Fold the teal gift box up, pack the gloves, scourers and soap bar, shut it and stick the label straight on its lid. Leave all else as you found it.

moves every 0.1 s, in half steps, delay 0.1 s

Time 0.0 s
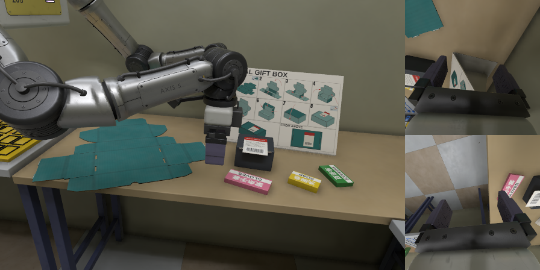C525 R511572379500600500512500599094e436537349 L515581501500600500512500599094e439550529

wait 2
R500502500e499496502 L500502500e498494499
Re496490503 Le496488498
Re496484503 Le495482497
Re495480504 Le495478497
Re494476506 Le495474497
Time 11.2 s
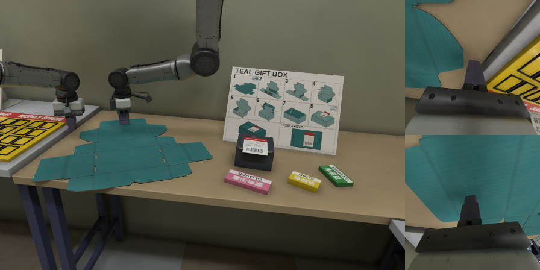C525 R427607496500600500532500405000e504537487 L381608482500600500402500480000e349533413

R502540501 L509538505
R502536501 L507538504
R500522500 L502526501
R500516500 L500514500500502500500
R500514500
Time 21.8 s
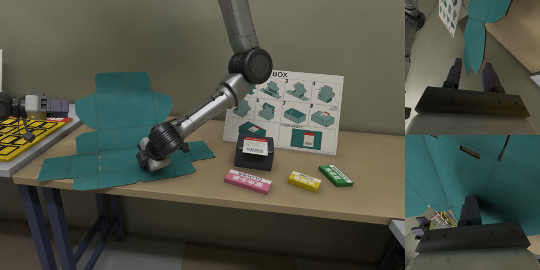C525 R459614432456574551548568444000e537536447 L393581457588521544454562563046e311504418

L512526464425482517500
L512524465427482518500
L510524464425482517500
L513528466426482520500
L521530468428482525500
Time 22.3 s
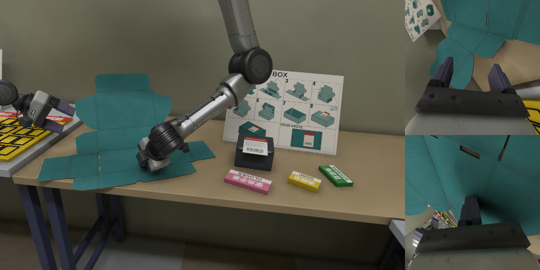C525 R459614432456574551548568444000e537536447 L396587448575560529437578502072e309500416

L537534468432486534500
L552540471439490542500e568570466
L574546480456498554500e598598477
L588550492472508562500e630614490
L598552500480512564500
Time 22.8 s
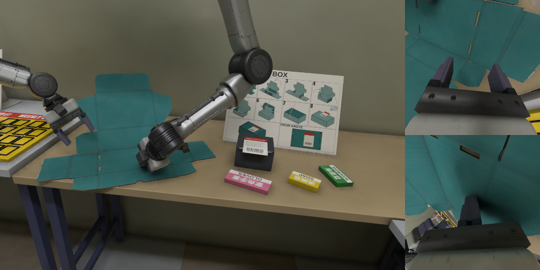C525 R459614432456574551548568444000e537536447 L410598441544590496416540462072e323514410

L598552502481514562500
L585552506487510545500
L568552513494506524500
R502496505 L534548509
R502478505497502496500 L513538505
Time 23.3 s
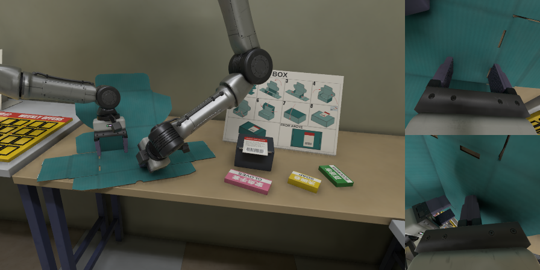C525 R459613432456574551548568444000e537536447 L432612443507598482406500467072e360537414

R507476486486510493500 L501524498
R516486461469522486500 L498516499500500500500
R525496445460528481500e505496473
R525498443458530480500
R525498445459530479500
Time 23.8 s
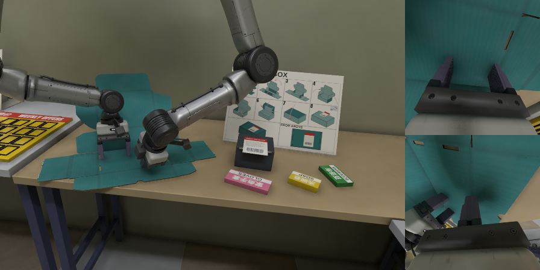C525 R463610424472588539544548424000e540535443 L433614443506598483405500467072e363538415

R527498444459528479500
R525498445458528480500
R526500446458528480500
R521512457467522485500
R514530473478516491500
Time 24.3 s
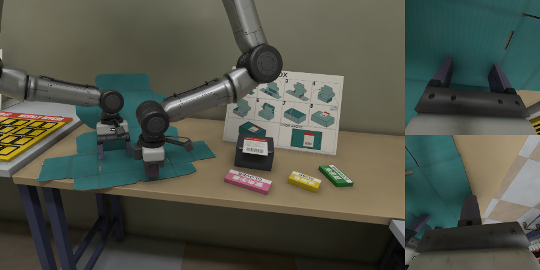C525 R469610409496600507526508404000e541533436 L433614443506598483405500467072e363538415

R507532488489508494500
R504522497
R500512500498500499500
Re495504509
R501502503
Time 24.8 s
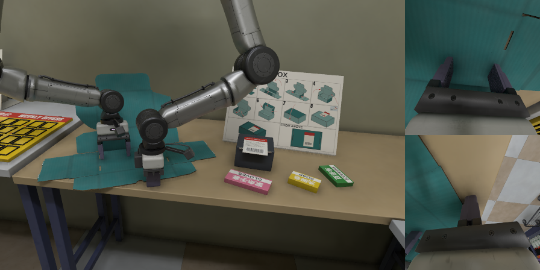C525 R470615406500600500521500402000e539534435 L433614443506598483405500467072e363538415

hold
hold
R500502509
R497502519
R496502525
R497500528502498501500
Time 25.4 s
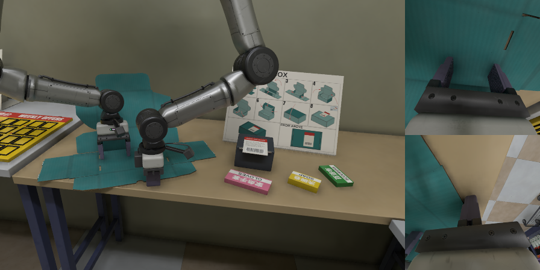C525 R470615408500600499521499402000e538534436 L433614443506598483405500467072e363538415

R496498525500498509500
R495494522496500520500 L499516497
R494492515494502528500
R493490512492502532500
R491492513492502532500
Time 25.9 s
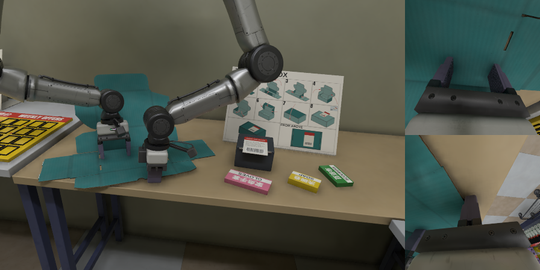C525 R470614410489599495522497403000e543533440 L433614444506598484406500466072e363538415

R492492511492502532500
R492490511492502532500
R492490511492500532500
R493492512499490527500
R495494513509480518500
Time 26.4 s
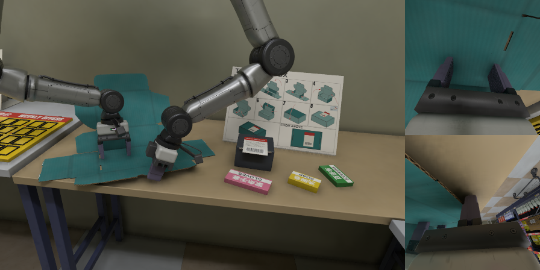C525 R470613411463592485523494403000e551529445 L433614444506599484406500466072e363538415

R495494509512474511500e499502527
R496492507514474507500e496504525
R494490511526484502500
R494488511540496496500
R492484516548506491500
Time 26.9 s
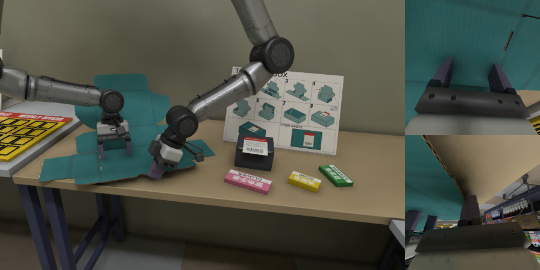C525 R470611411458590488541507409000e552528448 L433614444506598484406500466072e364538415

R491480522549512489500
R490476531547516489500
R488474539546518486500e476504456
R486474547537520481500e469510468
R483476554529522479500
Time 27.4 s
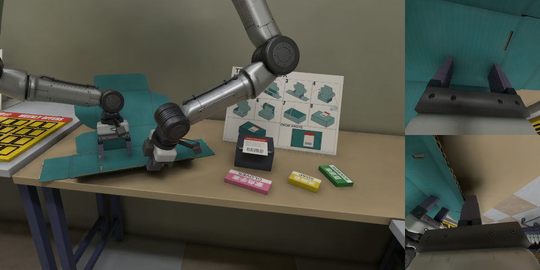C525 R469606416469591529534539414000e549528433 L433614444506599484406500466072e364538415

R481482562518516483500
R482488560506510489500
R482496560498504495500
R482508560
R483520559498500499500
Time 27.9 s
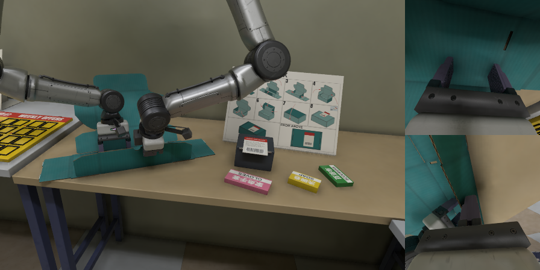C525 R464602429485590542530544416000e544530431 L433614444506599484406500466072e364538415

R486528552496502498500
R493522535
hold
R503502506501500498500
hold
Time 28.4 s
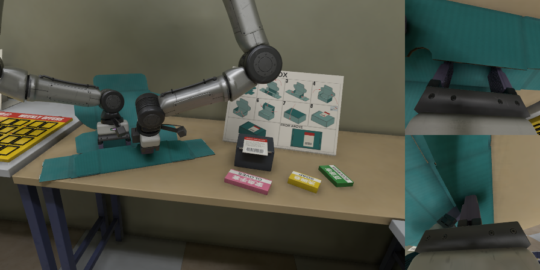C525 R460606438485591539530542414000e541533436 L433614444506598484406500466072e364538415

hold
R522490496501498503500
R544478485500494504500e546478511
R570474471497492505500
R585478463498492508500
R595494453497492510500
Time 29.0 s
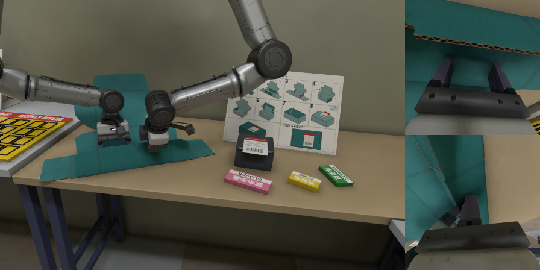C525 R470602434480591537533542415000e554526437 L433614444506598484406500466072e364538415

R595512453497494510500
R586524478496496507500
R576528506498498504500
R565528532499500502500e530478534
R554522540497498501500
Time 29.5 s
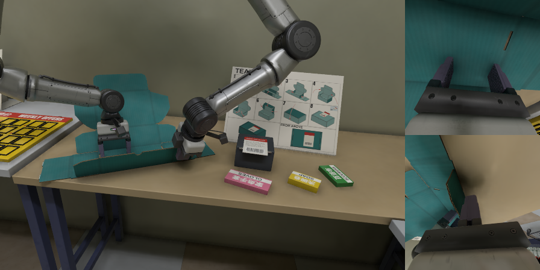C525 R491605429473590535533542416000e565517439 L433614444506598484406500466072e364538415

R528502553487496502500
R502484560478496504500
R479476561467496503500
R462478550460496499500
R443478531461496502500
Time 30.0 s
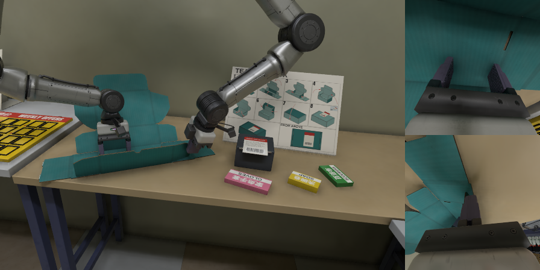C525 R496605443471594520535530411000e571512453 L433614444506598484406500466072e364538415

R431480506468496506500
R431488481475498505500e463534535
R441496466480500503500
R455502461486500501500
R470508459488500501500
